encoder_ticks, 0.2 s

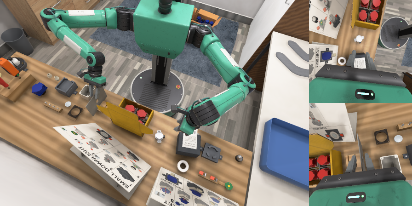R joints 107 60 -104 127 -116 73 83, 573 -264 132, 57 -2 -82, -16 -98 -9, 27. L joints 93 37 -66 76 -78 105 -56, 671 220 255, -5 -32 -95, -99 17 -1, 30. Torso joints 513. Base. Camera 965 154 964, -47 -8 -88, -26 97 5
3266,2732,862,3490,723,2884,2988,27,3105,2469,1296,2907,1163,3245,1412,30,513,0,0,2048

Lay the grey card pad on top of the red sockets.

3266,2731,862,3490,724,2884,2988,0,3105,2469,1296,2907,1163,3245,1412,30,513,0,0,2048
